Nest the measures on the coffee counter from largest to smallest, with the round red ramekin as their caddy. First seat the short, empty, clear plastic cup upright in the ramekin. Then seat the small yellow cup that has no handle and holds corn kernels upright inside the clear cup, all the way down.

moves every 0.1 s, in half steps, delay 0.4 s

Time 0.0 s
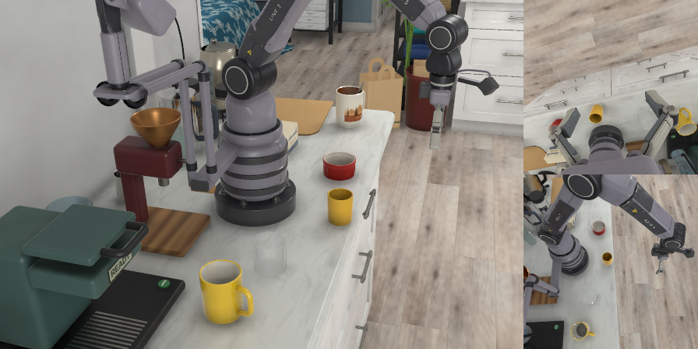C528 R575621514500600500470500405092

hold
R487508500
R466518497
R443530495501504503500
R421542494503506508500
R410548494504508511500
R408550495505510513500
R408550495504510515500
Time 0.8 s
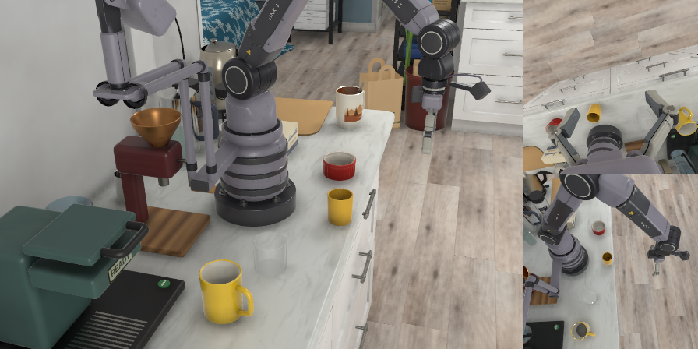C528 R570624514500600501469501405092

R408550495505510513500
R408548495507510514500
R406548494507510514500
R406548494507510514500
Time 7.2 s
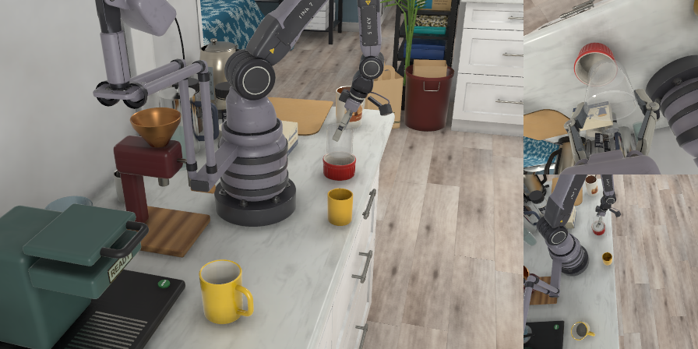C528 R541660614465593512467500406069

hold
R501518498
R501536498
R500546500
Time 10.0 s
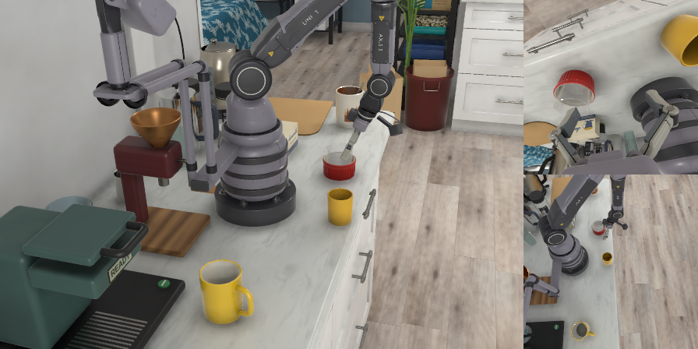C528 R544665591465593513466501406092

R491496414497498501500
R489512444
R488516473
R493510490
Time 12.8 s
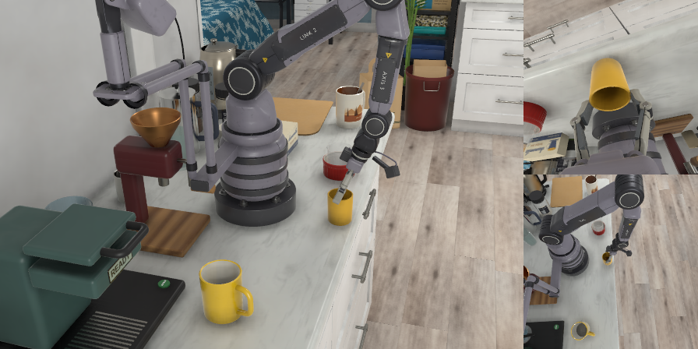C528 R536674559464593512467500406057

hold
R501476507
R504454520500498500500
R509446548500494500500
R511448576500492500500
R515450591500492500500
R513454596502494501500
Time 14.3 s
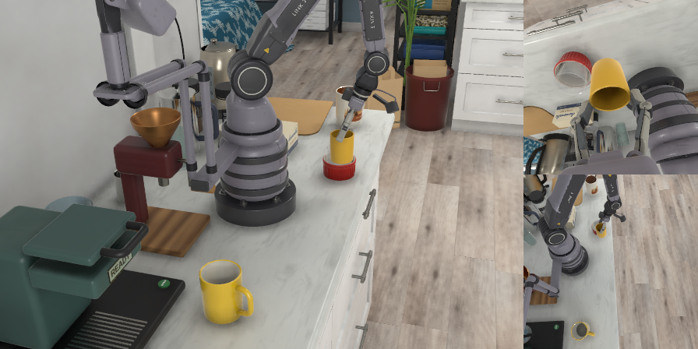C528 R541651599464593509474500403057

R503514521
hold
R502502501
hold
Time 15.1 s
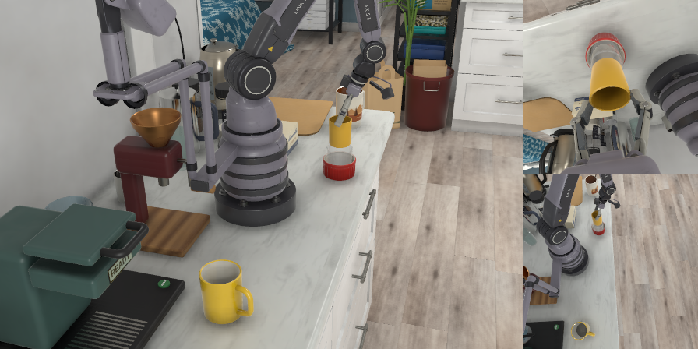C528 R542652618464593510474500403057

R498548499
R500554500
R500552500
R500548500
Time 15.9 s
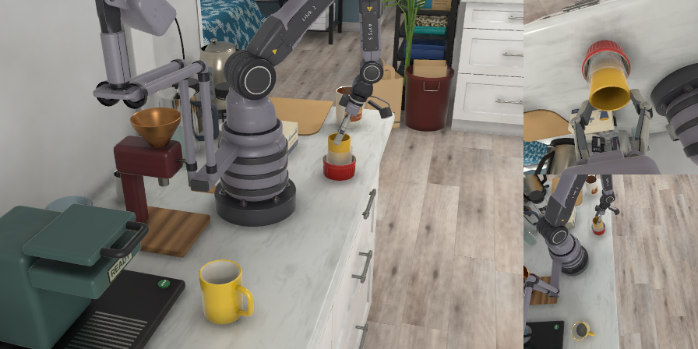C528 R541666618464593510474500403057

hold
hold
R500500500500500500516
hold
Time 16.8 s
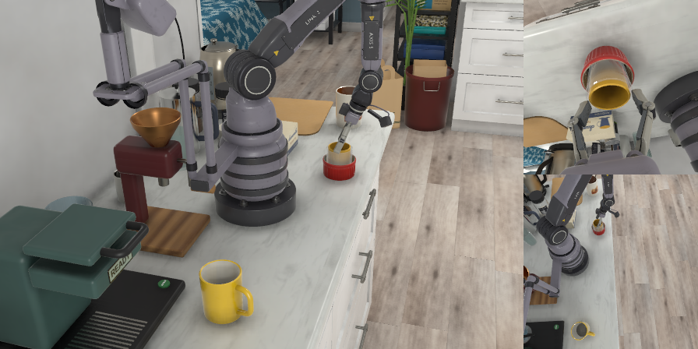C528 R542671618464593510474500403066

R497472501
R488452503500500500514
R472438507
R462432511500500500511
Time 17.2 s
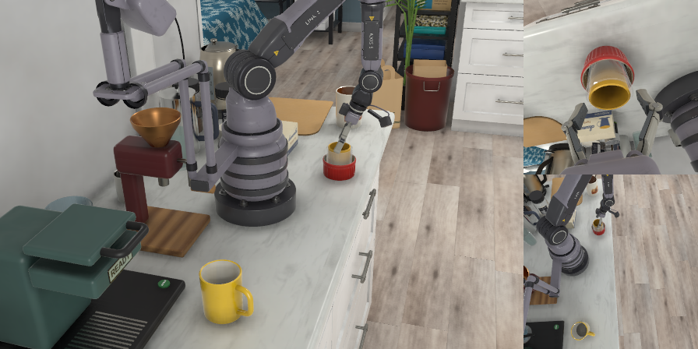C528 R542671618464593510474500403074

R460430510
R465440508
R477456507
R487474505
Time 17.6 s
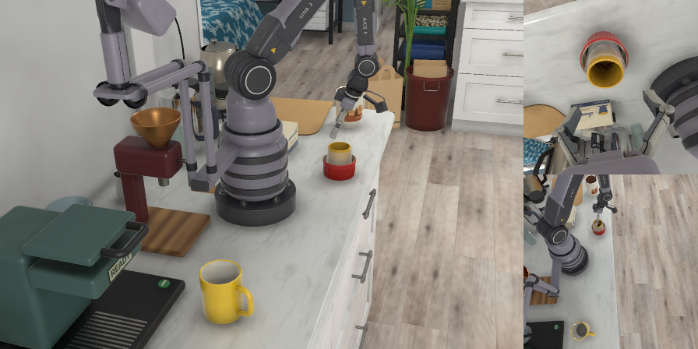C528 R538659619464593510474500403090

R495488502
hold
hold
hold
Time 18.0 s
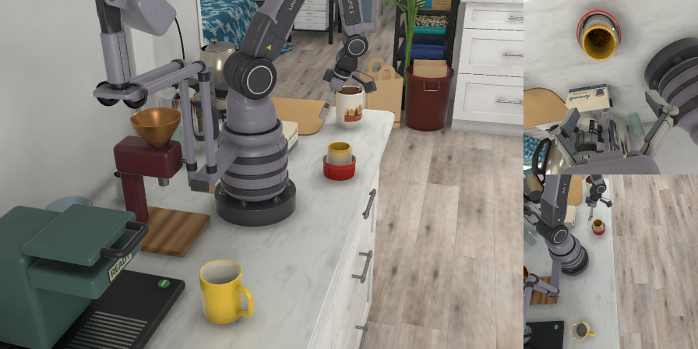C528 R531648621464593510474500403092

hold
hold
hold
hold
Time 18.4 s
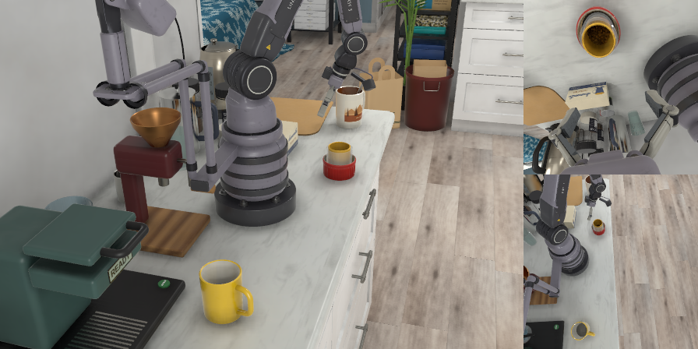C528 R531647621464593510474500403092

hold
hold
hold
hold
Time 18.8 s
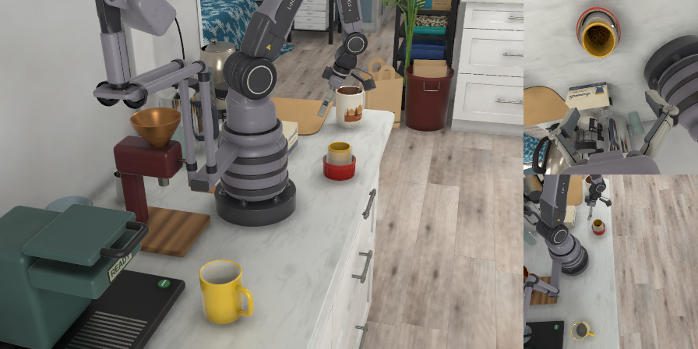C528 R531647621464593510474500403092

done
